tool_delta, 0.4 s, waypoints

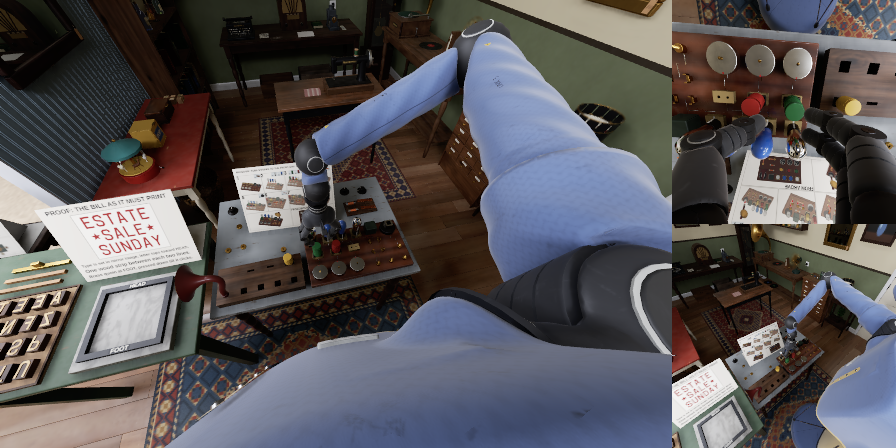R -61 724 451, -1 100 1, -97 -1 -23, 49, tips 0 -36 177, 15 36 178, -15 35 178. Base. Head -20 54. Camera 900, 0 82 58, 100 0 0

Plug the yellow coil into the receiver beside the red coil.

R505616514502501500501t500500500i500500500m500500500 B500500499
